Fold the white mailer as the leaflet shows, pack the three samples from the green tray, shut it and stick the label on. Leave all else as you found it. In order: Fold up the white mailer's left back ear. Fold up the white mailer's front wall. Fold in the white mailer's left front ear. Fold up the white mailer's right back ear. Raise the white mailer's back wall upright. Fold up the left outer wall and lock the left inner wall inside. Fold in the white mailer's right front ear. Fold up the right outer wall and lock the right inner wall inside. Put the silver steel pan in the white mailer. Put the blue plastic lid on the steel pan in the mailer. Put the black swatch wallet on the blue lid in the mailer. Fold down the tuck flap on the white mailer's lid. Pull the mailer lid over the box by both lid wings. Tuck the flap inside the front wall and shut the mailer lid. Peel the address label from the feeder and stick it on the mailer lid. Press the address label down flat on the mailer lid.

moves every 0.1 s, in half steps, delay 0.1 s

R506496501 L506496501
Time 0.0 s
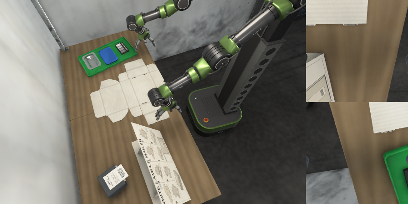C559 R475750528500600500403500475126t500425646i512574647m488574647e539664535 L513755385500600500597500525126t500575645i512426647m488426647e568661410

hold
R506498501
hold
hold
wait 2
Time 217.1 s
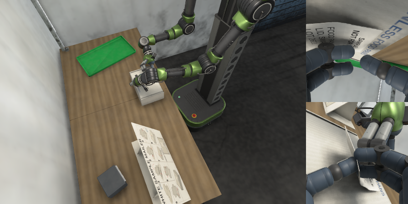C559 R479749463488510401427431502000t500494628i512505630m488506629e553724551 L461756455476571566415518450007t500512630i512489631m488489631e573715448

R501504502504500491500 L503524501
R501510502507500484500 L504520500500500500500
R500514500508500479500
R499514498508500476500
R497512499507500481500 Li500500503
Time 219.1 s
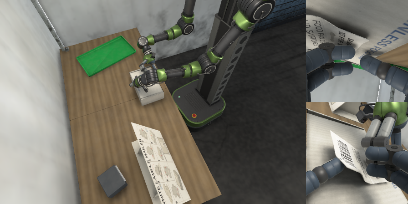C559 R481751464490518402418443498026t500476630i512518631m488519631e551724550 L460758454475571566416518449006t500512630i512490630m488489631e573715447

R545496519t500499500 Li500497506
R545498519t500503500 Li500496506
R534498512t500505500 Li500495506
Li500494506
Li500493507
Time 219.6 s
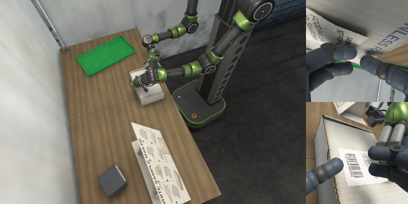C559 R489751467490518402418443498028t500476629i512521631m488521631e559724554 L461758454475571566416517449005t500512630i512491630m488489631e573715447

hold
Li500493507
Li500493507
R504500502503502505500 Li500492507
R510504508520510528500
R518506514540520555500 Li500492507
R525508522553528577500 Li500492507
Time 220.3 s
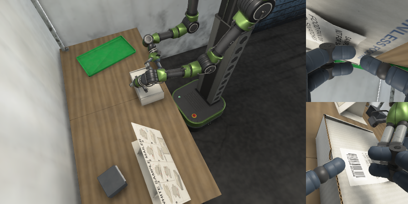C559 R489751467488520403420440498026t500477629i512521631m488521631e561724555 L460758454475571566416517449006t500512630i512490630m488489631e573715447

R528508525560532588500 Li500492507
R524508527561534589500
R519508526555530584500t500498500i500503500m500503500 Li500491507
R509508525539522565500
R497512525522514546500t500496500i500504500m500504500 L510518505i500490507
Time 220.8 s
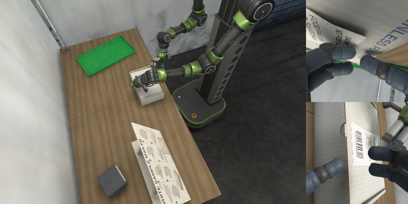C559 R494755472453539421460411479027t500477629i512521631m488521631e576720571 L460758454475571566415517450006t500512630i512490630m488489631e573715447

R484516524509508525500t500496500i500504500m500504500 L526516512
R479522523501504513500t500496500 L548514520i500489507
R474518514t500496500i500504500m500504500 L565512525
R474514507 L575512529i500488508
R479506501 L577512529
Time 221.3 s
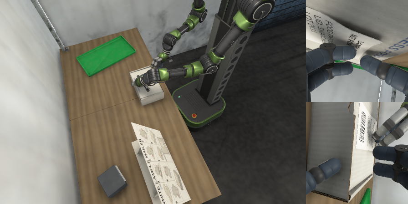C559 R490758477440535428478406474038t500472630i512527631m488527631e578719576 L465758456475571566415517449006t500512630i512490630m488489631e577717449

L576512528i500489507
R494502499 L576512528
L573506523t500501500i500489506m500499500
L561474499i500489505
R506496501 L546440469t500504500i500487504m500496500
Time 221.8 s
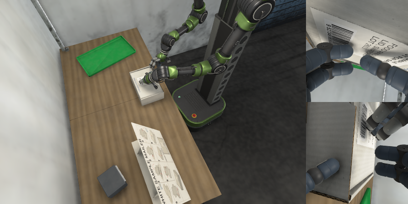C559 R488759477440534428478406474041t500470629i512529631m488529631e577719574 L478758461475571566416517449008t500512630i512486632m488489631e591721452

R525476510 L532416442i500494500
R547452522 L527416426t500504500i500504496m500496500
R556430533 L525424420t500504500i500505495m500496500
R554418541 L524430419t500504500m500496500
R544408548 L523434417t500505500i500499498m500495500
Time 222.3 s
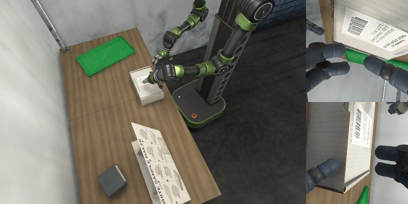C559 R493753479440535428478406474042t500470629i512529631m488529631e580717579 L485745451475571566416518450018t500517630i512480633m488484631e594722451

R534408550 L521438421i500498499
R521432537 L515456441
R513460520
hold
hold
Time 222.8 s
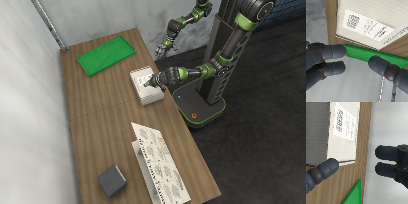C559 R499738487440535428478406474042t500470629i512529631m488529631e587713585 L489735437475571566415518450026t500522630i512479631m488479631e590721446

L503498501
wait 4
R503500501
hold
hold
L479516516t500498499i500501499m500502499
L456536528t500494497i500504498m500505498
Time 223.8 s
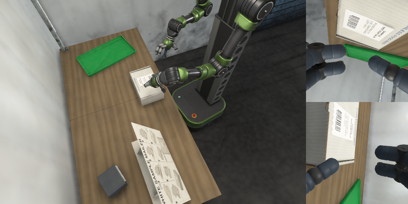C559 R499738487440534428478406474042t500470629i512529631m488529631e587713586 L489734437476571566415518450026t500522630i512479631m488479631e590721446

L437550539t500495500i500505500m500505500
L431556544t500496501m500504501
L429556545t500497501i500504501m500504501
L432556545t500496500i500505500m500505500
L439554538t500496500i500505500
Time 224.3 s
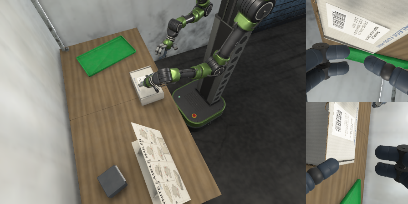C559 R499738487440534428478406474042t500470629i512529631m488529631e587713586 L478743444476571567415518450015t500517629i512484630m488484631e584719446

L449554532t500496498i500503499m500503499
L468550520t500498500i500502500m500501500
L484546512t500495497i500504498m500504498
L496542505t500501501i500500501m500500501
L501538502t500501501
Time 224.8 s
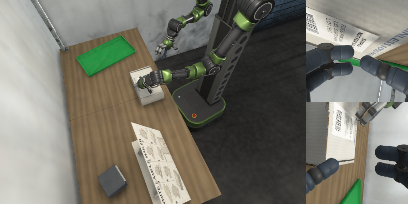C559 R499738487440534428478406474042t500470629i512529631m488529631e587713586 L468754449476571566415518450006t500511628i512489630m488489630e579717447

L503528501i500499501m500499501
L500514500
L496498498
L487486494
L478484491i500501502
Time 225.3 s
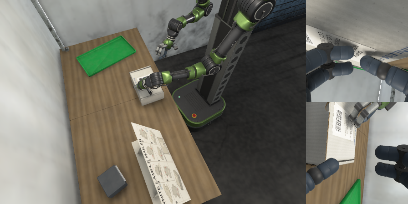C559 R500738488440534428478406474042t500470629i512529631m488529631e587713586 L468758450476571566415518450007t500512629i512488629m488489631e578717447

L472488489
L480504491
L491518496i500500499
L499520498i500500499
hold
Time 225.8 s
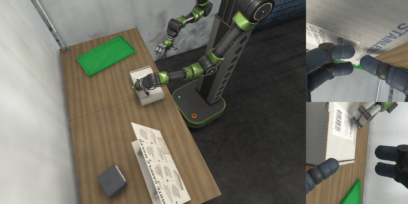C559 R499738487440534428478406474042t500470629i512529631m488529631e587713586 L463757448476571566415518450006t500512629i512489631m488489631e574715445

hold
L504506495t500501500i500500501m500499500
L509478485i500500502
L516448473t500503500i500498502m500497500
L523428465
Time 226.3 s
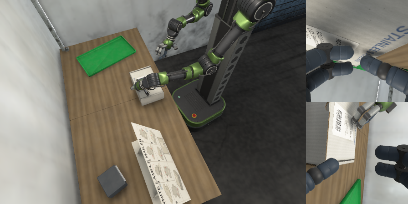C559 R499738488440534428478406474042t500470629i512529631m488529631e587713586 L463758447476571566416518450008t500513629i512488630m488488631e574715445

L528428461t500504500i500496500m500496500
L532438461m500496500
L533448463t500504501i500496500m500496500
L532454461t500504500i500496500m500496500
L532456461t500504500i500496500m500496500
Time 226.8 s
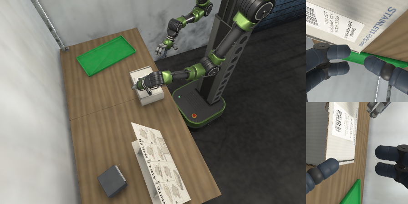C559 R499738487440534428478406474042t500470629i512529631m488529631e587713586 L468745440475571566416518449017t500517629i512484631m488484631e576716443

L532456461t500504500i500496500m500496500
L533456463t500503500m500496500
L533456463t500505500i500495500m500495500
L530458465
L523470473
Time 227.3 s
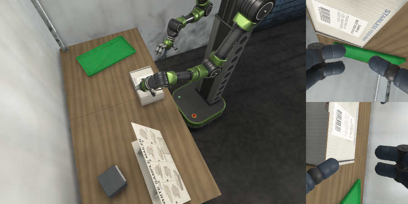C559 R499738487440534428478406474042t500470629i512529631m488529631e587713586 L474737432475571566416518450028t500523630i512478631m488478631e578716441

Lt500501500
hold
hold
hold
hold
hold
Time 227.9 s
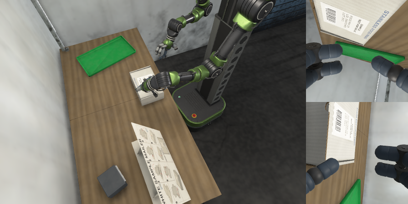C559 R499738487440534428478406474042t500470629i512529631m488529631e587713586 L477733429476571566415518450033t500526630i512475631m488475631e578716439

L501498502
hold
L501496502
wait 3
R485538491 L488514526t500497500i500503500m500503500
R467576481t500501500i500499500m500499500 L473530550t500496498i500503498m500503498
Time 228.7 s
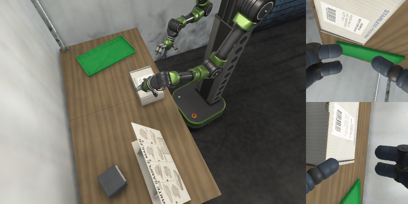C559 R499738487440534428478406474042t500470629i512529631m488529631e587713586 L477733429476571566415518450033t500526630i512475631m488475631e578716439

R450602473 L462542571t500497500i500504500m500504500
R444604471t500499500i500500499m500500499 L456546580t500497499i500503499m500502499
R446586475t500499500i500501500 L454548581t500492496i500507498m500506498
R454562479m500501500 L455548583t500496500i500505500m500505500
R469534489m500501500 L457548581t500497502i500504501m500504501
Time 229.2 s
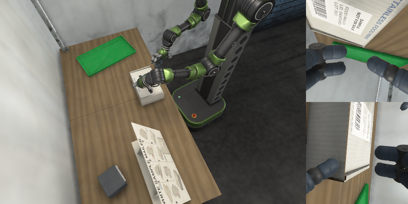C559 R490756482440534428478406474042t500470629i512529631m488528630e583717578 L468741443476571566415518450020t500518627i512482629m488481629e577716443

L458546580t500499503i500503502m500503502
R494504499 L461546574t500497502i500504501m500504501
L468546562t500495500i500505500m500505500
L477544543t500495497i500504498m500504498
L487544525t500490494i500508496m500508496
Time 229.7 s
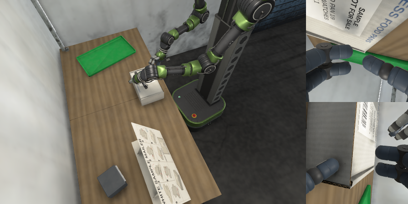C559 R486759481440534428478406474042t500470629i512529631m488529631e580718574 L460751457476571566415518450010t500514630i512487631m488487631e573715448

L496542512t500498499i500502499m500502499
L500540507t500496499i500504499m500503499
L503530505t500504503i500497502m500498502
L505516504t500503503m500498502
L524510508
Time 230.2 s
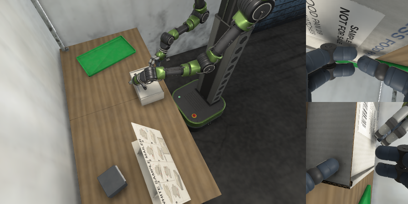C559 R486759481440534428478406474042t500470629i512529631m488529631e580718574 L459758460475571566415518450002t500510628i512491628m488490629e572715449

L546508516i500496504
L563508522i500495505
L573506525i500493506
L576506528i500492507
L576506528i500492507
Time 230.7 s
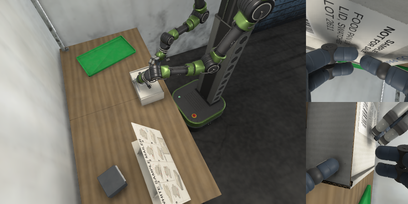C559 R486759481440534428478406474042t500470629i512529631m488529631e580718574 L467758463475571566415517450004t500512630i512492628m488489630e579718451

L576506528i500491507
L570504522
L544488503i500491506
L513474475
L481472448
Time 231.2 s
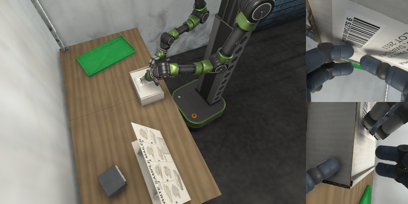C559 R486759481440534428478406474042t500470629i512529631m488529631e580719574 L479758466476571566416518450008t500512630i512486633m488489630e592722454

L463478429i500502498
L460494426i500505496
L467506436i500506496
L478518454
L493528474
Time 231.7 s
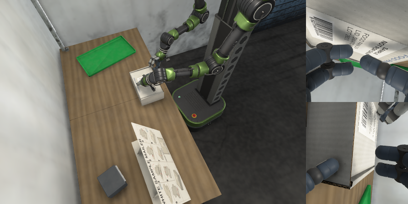C559 R486759481440534428478406474042t500470629i512529631m488529631e580719574 L473756454476571567415518450007t500512630i512487631m488489630e585720450

L515522493
L535514507
L552510515
L559508519
L562506523i500497503
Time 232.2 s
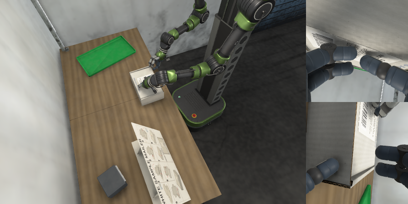C559 R486759481440534428478406474042t500470629i512529631m488529631e580718574 L476758453475571566415518450005t500512630i512492628m488489630e586720449

L560500521t500501500i500494504m500499500
L549470502i500493505
R506496501 L534438483t500504500i500490505m500496500
R525476510 L518422465i500494501
R548454520 L511426458t500503500i500498499m500496500
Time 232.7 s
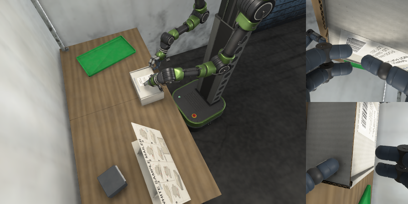C559 R487759481440534428478406474042t500470629i512529631m488529631e580719574 L485753453475571566416518449011t500514630i512485632m488487631e595722452

R559430529 L507438455t500504500i500498498m500496500
R556416533 L506446456t500504500i500498499m500496500
R547408537 L505452455t500505499i500496499m500495500
R538408535 L502452454t500503500i500497500
R526430526 L502454454t500505500i500495500m500495500
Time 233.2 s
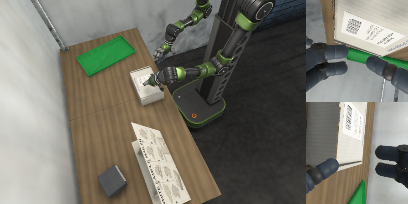C559 R496744487440535428478406474042t500470629i512529631m488529631e586714582 L486742444475571566415518450022t500520629i512481631m488481631e592721449

L503454456
L503454456t500506500i500494500m500494500
L502456458
L501468468
R501498502
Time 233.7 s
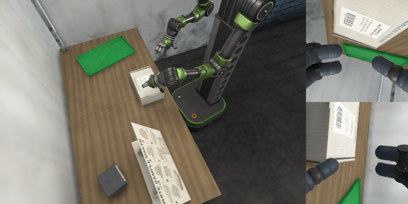C559 R499738489440535428478406474042t500470629i512529631m488529631e589712585 L486733435476571566415518450035t500527630i512475631m488474631e588720445

L503492493
hold
hold
hold
hold
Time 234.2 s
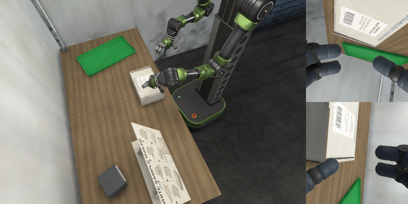C559 R499738489440534428478406474042t500470629i512529631m488529631e590712585 L487732434476571566415518450037t500527630i512474631m488473631e587719444

hold
hold
hold
hold
hold
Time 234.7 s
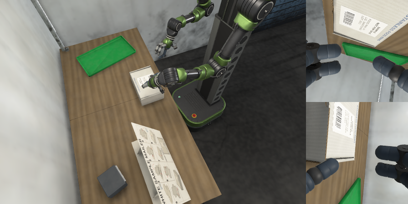C559 R499738489440534428478406474042t500470629i512529631m488529631e590712585 L487732434476571566415518450037t500527630i512474631m488473631e586719444

done
